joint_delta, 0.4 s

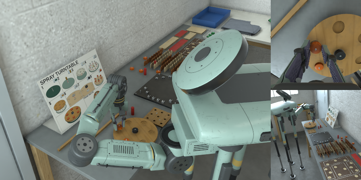R joints -10 104 69 125 -114 -98 -39, 426 -297 85, 0 -1 -100, -98 -17 0, 28. Torso joints 605. Base. Camera 468 742 992, -10 -82 -56, -99 12 -1

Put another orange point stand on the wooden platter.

R493490511512511504500472 B500500500
